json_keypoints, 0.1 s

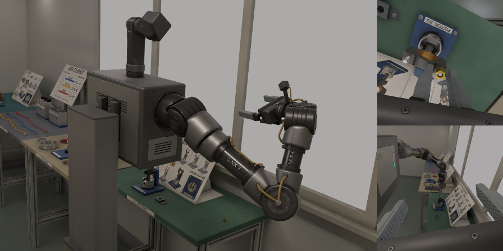R 323 -314 618, 10 99 -7, 94 -7 33, 110. L 450 468 174, 0 0 -100, -16 99 0, 23. Base. Camera -778 -1217 920, 64 72 -26, 75 -65 6
{"right": {"points": [311.0, -433.5, 626.9, 262.1, -309.7, 596.8, 384.3, -319.2, 640.2]}, "left": {"points": [450.1, 468.3, 293.9, 446.5, 489.7, 173.9, 453.3, 447.2, 173.8]}, "base": [0.0, 0.0, 0.000]}

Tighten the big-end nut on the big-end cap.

{"right": {"points": [310.9, -433.6, 626.8, 262.0, -309.8, 596.7, 384.2, -319.2, 640.1]}, "left": {"points": [450.3, 468.1, 294.1, 446.7, 489.3, 174.1, 453.9, 446.9, 174.1]}}
